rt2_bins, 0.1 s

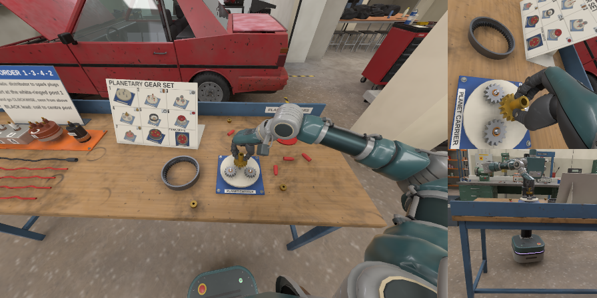R 467 -139 957, 0 0 -100, 66 75 0, 12, tips 15 33 124, 24 61 126, 6 58 125, -11 43 56, -22 42 51. Base. Head -9 48. Camera 131 -17 1391, 66 -11 -74, -16 -99 0

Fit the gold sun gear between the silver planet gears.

0 128 127 124 131 126 128 255 128 128 128 128 128 128 128 128 128 128 128 128 128 128 128 128 128 128 128 128
